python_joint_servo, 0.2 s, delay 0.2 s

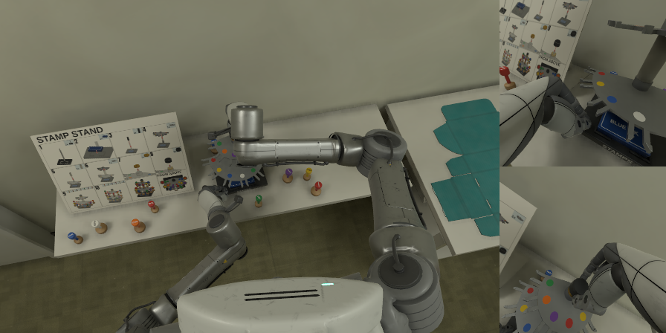R joints 56 36 -62 114 30 -94 83, 639 -69 237, -1 2 -100, 100 -8 -1, 16, tips 15 28 134, 16 73 135, 7 47 70, -11 45 62. L joints 11 12 -57 96 -34 -70 128, 552 3 32, 46 -46 -76, -71 -71 0, 0, tips 18 -45 134, 19 -55 136, 7 -49 68, -11 -46 60. Torso joints 813. Base. Camera 81 28 1144, 43 -11 -90, -25 -97 0
right.servo_j([0.969, 0.627, -1.078, 1.987, 0.527, -1.635, 1.441])
right.gripper.move(0.016)
right.move_thumb(0.015, 0.028, 0.134)
right.move_index(0.016, 0.073, 0.135)
right.move_middle(0.007, 0.047, 0.070)
right.move_ring(-0.011, 0.045, 0.062)
left.servo_j([0.192, 0.214, -0.996, 1.674, -0.591, -1.226, 2.234])
left.gripper.move(0.000)
left.move_thumb(0.018, -0.045, 0.134)
left.move_index(0.019, -0.055, 0.136)
left.move_middle(0.007, -0.049, 0.068)
left.move_ring(-0.011, -0.046, 0.060)
torso.move(0.813)
base.move(0.000, 0.000, 0.000)

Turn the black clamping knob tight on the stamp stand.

right.servo_j([0.986, 0.569, -1.088, 1.951, 0.498, -1.778, 1.600])
right.gripper.move(0.001)
right.move_thumb(0.016, 0.047, 0.129)
right.move_index(0.019, 0.054, 0.130)
right.move_middle(0.007, 0.048, 0.069)
right.move_ring(-0.011, 0.046, 0.061)
left.servo_j([0.194, 0.214, -0.998, 1.651, -0.591, -1.218, 2.240])
left.move_thumb(0.022, -0.063, 0.126)
left.move_index(0.023, -0.034, 0.126)
left.move_ring(-0.011, -0.046, 0.061)
